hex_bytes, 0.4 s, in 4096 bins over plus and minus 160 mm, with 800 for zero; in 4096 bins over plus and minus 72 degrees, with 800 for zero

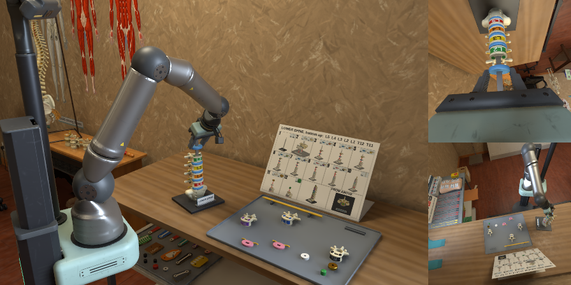R -70 505 1421, -36 79 50, -81 0 -59, 45. Base. Camera 754, 0 33 94, 100 1 0

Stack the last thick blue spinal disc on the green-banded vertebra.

8D180490C800800800A68800800800
